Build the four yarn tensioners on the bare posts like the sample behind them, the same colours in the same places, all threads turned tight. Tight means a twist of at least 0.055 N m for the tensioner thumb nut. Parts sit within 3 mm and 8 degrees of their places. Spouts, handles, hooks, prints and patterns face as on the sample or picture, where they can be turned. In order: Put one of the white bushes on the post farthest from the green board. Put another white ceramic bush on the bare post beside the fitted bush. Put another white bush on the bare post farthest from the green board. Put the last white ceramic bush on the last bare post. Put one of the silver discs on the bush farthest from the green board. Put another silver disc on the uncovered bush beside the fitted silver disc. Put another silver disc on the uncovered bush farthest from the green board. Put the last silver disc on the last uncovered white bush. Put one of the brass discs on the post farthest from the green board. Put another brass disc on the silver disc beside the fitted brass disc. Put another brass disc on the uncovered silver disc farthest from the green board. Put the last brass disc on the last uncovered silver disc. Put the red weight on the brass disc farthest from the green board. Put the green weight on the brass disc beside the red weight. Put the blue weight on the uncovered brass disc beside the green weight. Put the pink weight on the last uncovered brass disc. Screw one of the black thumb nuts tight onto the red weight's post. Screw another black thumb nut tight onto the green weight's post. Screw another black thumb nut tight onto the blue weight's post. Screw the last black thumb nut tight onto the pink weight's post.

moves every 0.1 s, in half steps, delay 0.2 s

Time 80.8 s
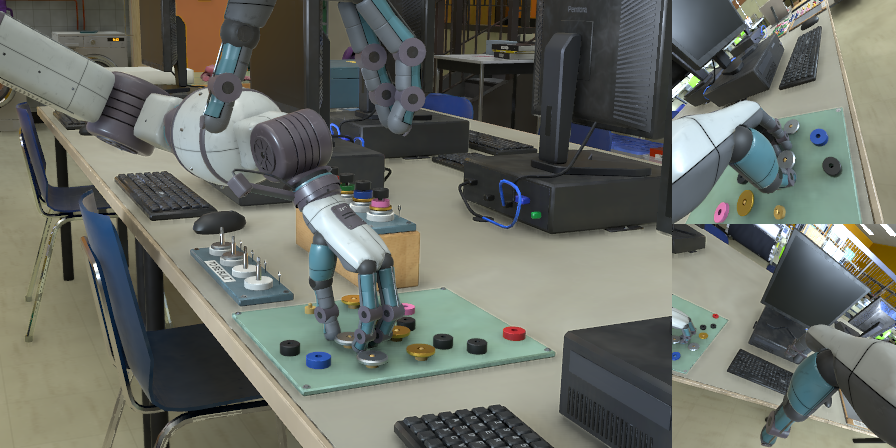C513 R495518437499600501598501520119t521486652i530630654m506630655e393483347 L506597531500600500422500562032t521470654i534418655m509418655e416543639

L500502500t501492498i500503499m499503499
L500498500
L500494500
L502488501
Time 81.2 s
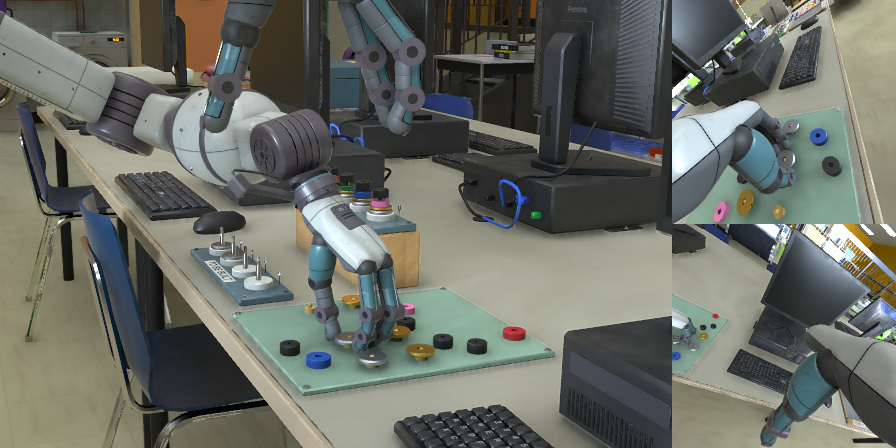C513 R495518437499600501598501520119t521486652i530630654m506630655e393483347 L506597531500600500422500562031t522468653i534417654m509417654e416543639

L500482500
L500480500
L500486500
L500494500
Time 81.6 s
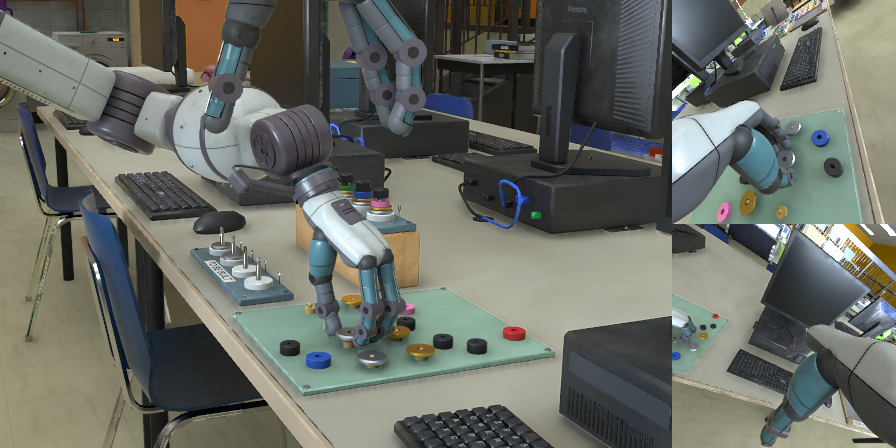C513 R495518437499600501598501520119t521486652i530630654m506630655e393483347 L506595531500600500422500562031t522468653i534417654m509417655e416542640

hold
hold
L500486500
L499472502e508482507
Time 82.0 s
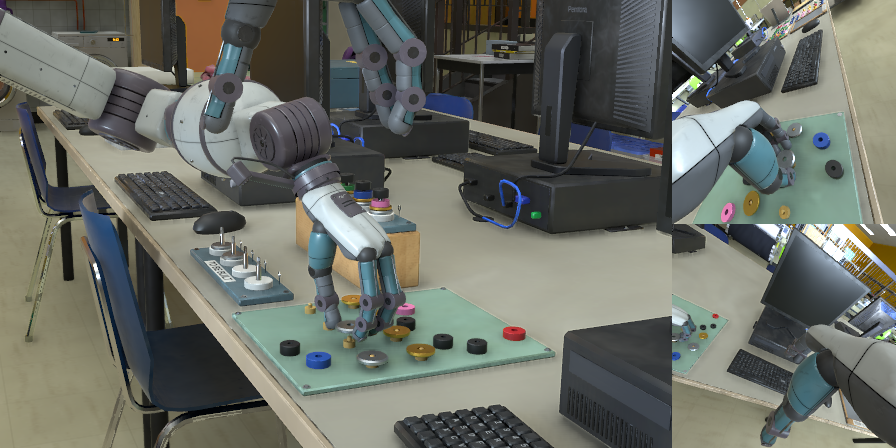C513 R495518437499600501598501520119t521486652i530630654m506630655e393483347 L506593531500600500422500562031t522468653i534417654m509417655e416541640

L495452509e506472515
L488444523t500493499e496468525
L473446554
L457462583
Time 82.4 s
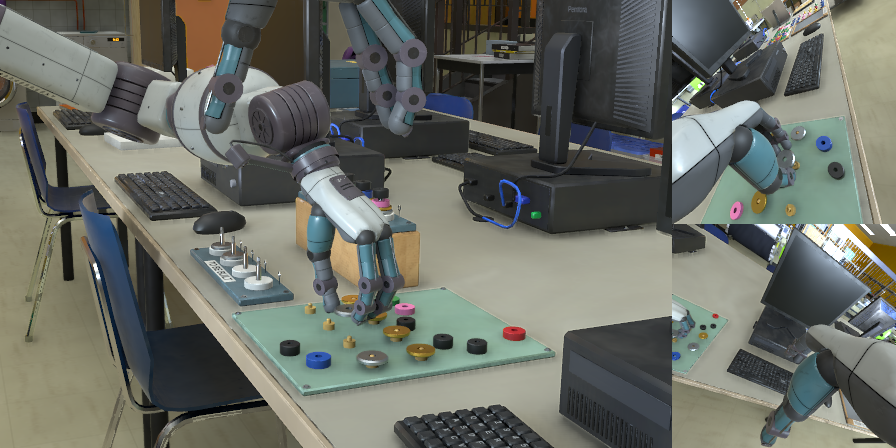C513 R495518437499600501598501520119t521486652i530630654m506630655e393483347 L505584533500600500422500562031t522468653i534417654m509417655e417536643

L448478599
L447490601502502501500
L447498601e417466573
L447498601e412462570
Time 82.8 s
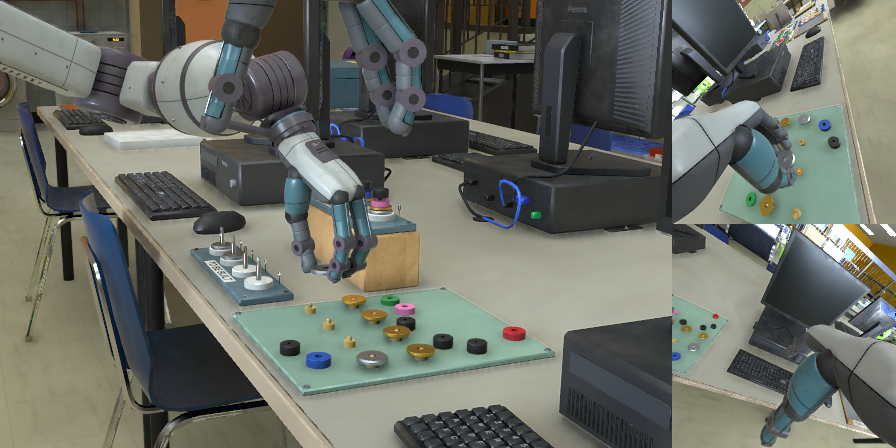C513 R495518437499600501598501520119t521486652i530630654m506630655e393483347 L496579549501600500422501562031t521468653i534417654m509417655e407532654

L446498603499502502500e407462566
L446498603e404462559
L446498603e405458553
L446498603e404454546
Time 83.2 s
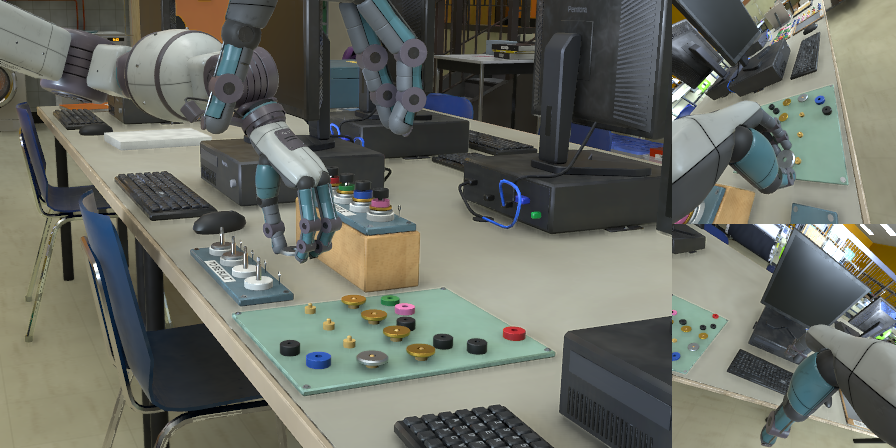C513 R495518437499600501598501520119t521486652i530630654m506630655e393483347 L485579570501600500423501564031t521468653i534417654m509417655e388525669

L447498601e405452541
L449496598
L456498585501502503500
L464498569
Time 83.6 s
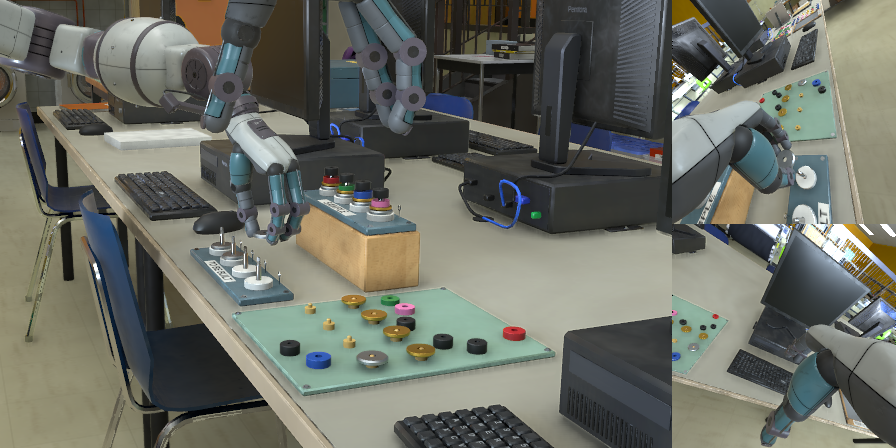C513 R495518437499600501598501520119t521486652i530630654m506630655e393483347 L474578592501600500423501564031t521468653i534417654m509417655e367516679

L475500550
L484500534
L490500518
L495500509
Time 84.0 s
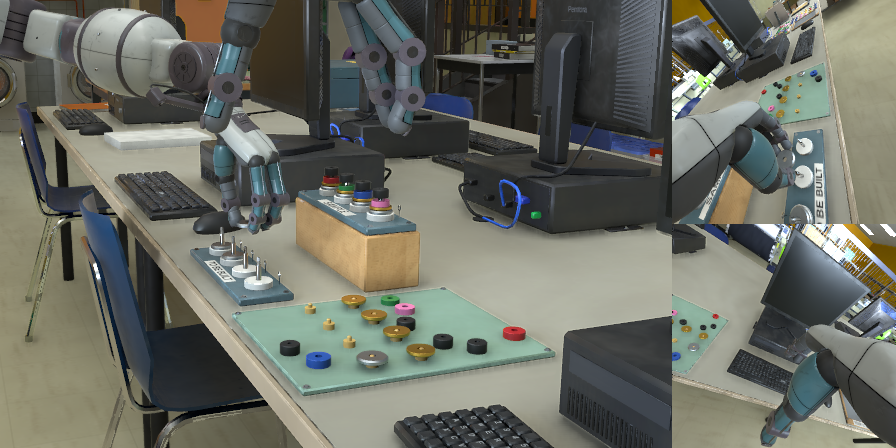C513 R495518437499600501598501520119t521486652i530630654m506630655e393483347 L467578605500600500423500564031t521468653i534417654m509417655e353508683

hold
hold
hold
L500510500
L500520500
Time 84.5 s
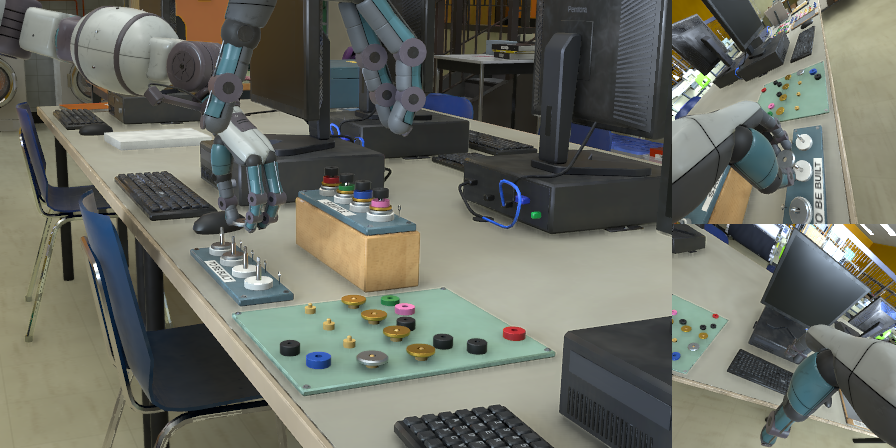C513 R495518437499600501598501520119t521486652i530630654m506630655e393483347 L466578607500600500423500564031t521468653i534417654m509417655e351507684

L500530500
L500530500
L500526500
L500520500
